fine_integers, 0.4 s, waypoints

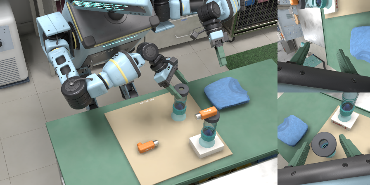R 525 105 171, 54 46 -71, 66 -75 0, 76. L 538 281 249, 76 -10 -65, -56 40 -72, 68. Base. Camera 1535 -617 1446, -61 32 -73, 46 89 1
52455,10528,17122,-25107,-9417,-10420,7589,53838,28136,24889,-12523,20199,-6946,6836,0,0,0

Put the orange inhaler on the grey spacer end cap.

50393,10020,21003,-25100,-10766,-10214,7585,53822,28120,24879,-12521,20199,-6947,6836,5,-7,1
